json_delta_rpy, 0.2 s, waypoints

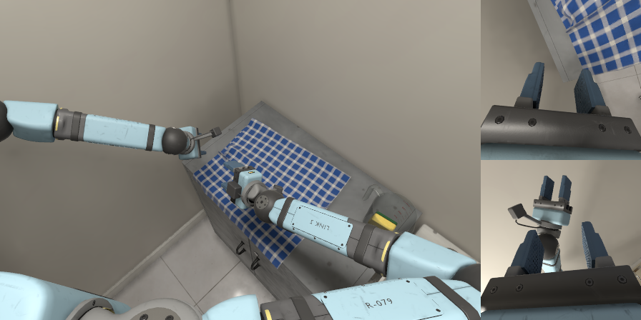R 467 -307 1155, 70 62 -36, -57 18 -80, 53. L 624 -186 1079, 52 -19 -84, -86 -11 -50, 43. Camera 78 -403 1839, 54 9 -84, 4 -100 -8

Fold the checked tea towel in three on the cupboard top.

{"right": {"position": {"x": -1.1, "y": -3.3, "z": -18.6}, "rotation": {"roll": 2.0, "pitch": 1.3, "yaw": -8.5}}, "left": {"position": {"x": -4.9, "y": 6.0, "z": -17.2}, "rotation": {"roll": 1.9, "pitch": -2.3, "yaw": -3.5}}}
